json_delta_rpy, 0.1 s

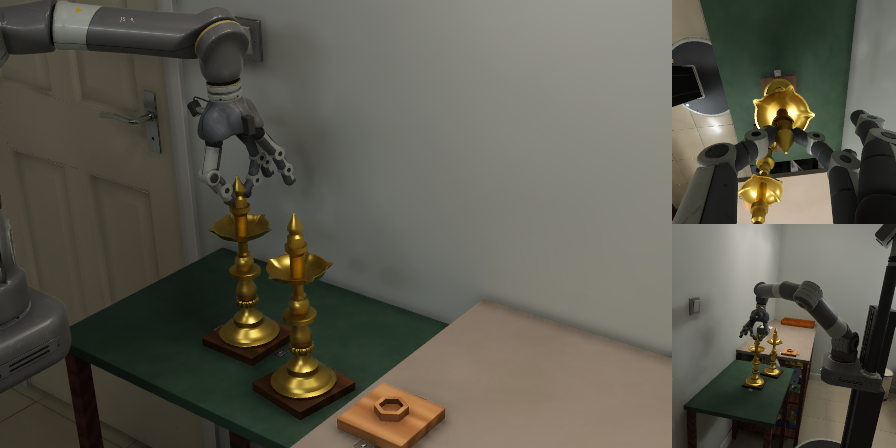R 563 -57 317, 6 -1 -100, 99 -14 6, 16, tips 0 -21 175, 30 95 176, 0 19 178, -30 96 176. Base. Camera -629 -1249 1002, 71 57 -41, 62 -79 -3

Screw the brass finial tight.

{"arm": {"position": {"x": -0.1, "y": -0.3, "z": -0.5}, "rotation": {"roll": 0.0, "pitch": -0.1, "yaw": 0.7}, "grip": 0.01, "thumb": {"thumb_x": 0.0, "thumb_y": -9.3, "thumb_z": 3.5}, "middle": {"middle_x": 0.0, "middle_y": 13.5, "middle_z": 6.1}, "ring": {"ring_x": 0.0, "ring_y": -1.2, "ring_z": 0.1}}}
